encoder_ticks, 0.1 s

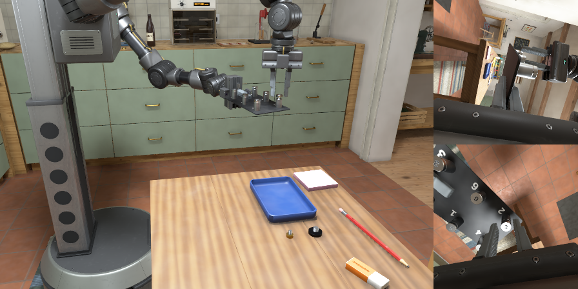R joints 111 33 -130 75 -66 25 -123, 614 -376 152, 0 1 -100, 96 -28 0, 28. L joints 34 -12 -42 64 -32 1 -74, 548 -269 107, 27 -96 -1, 0 -1 100, 3. Torso joints 734. Camera 248 -1312 396, 17 91 -38, 98 -19 0
3309,2419,569,2897,1294,2327,654,28,2437,1911,1572,2776,1680,2059,1203,3,734

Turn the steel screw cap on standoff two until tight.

3308,2422,578,2896,1283,2326,472,0,2434,1911,1574,2779,1681,2065,1202,0,733
